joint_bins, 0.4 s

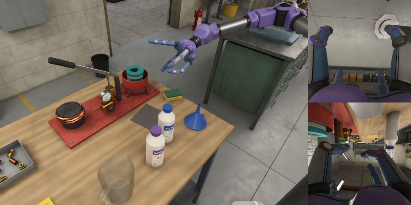R joints -14 94 95 -26 34 46, 665 -482 232, 75 54 -39, -19 74 65, 85, tips 0 -52 179, 18 0 175, 0 52 179, -146 0 158. L joints -1 137 118 156 -81 133, 444 405 299, 0 0 -100, 0 -100 0, 195, tips 0 110 179, 110 0 179, 0 -110 179, -110 0 179. Camera 799 361 747, -7 -75 -66, -100 7 3

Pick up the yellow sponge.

121 108 140 175 79 82 111 128 128 128 116 128 120 128 128 128 128 128 128 128 128 128 128 128 128 255 128 128 128 128 128 128 128 128 128 128 128 128
